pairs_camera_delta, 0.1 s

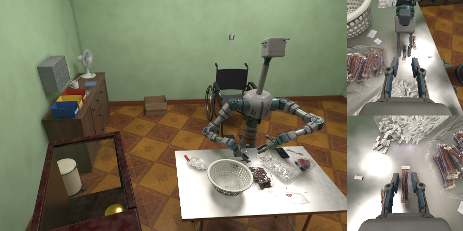R 628 376 2026, 71 65 28, -12 51 -85, 31. L 708 288 1960, -75 49 44, 15 -52 84, 33. Base. Camera 1343, 0 -86 -52

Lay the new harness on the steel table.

R: position x=+0 y=+0 z=+0 rotation rx=+0.1 ry=+0.1 rz=+0.0 grip=-1 | L: position x=+0 y=+0 z=+0 | base forward=+0 left=+0 turn_left=+0.0
